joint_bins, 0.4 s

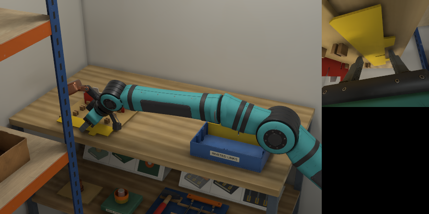R joints -3 46 46 -16 47 10, 1221 15 22, 66 -17 -73, 7 98 -17, 63. Camera 313 1312 944, 37 -79 -48, -91 -42 -2

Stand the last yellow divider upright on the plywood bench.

128 128 129 128 127 128 53
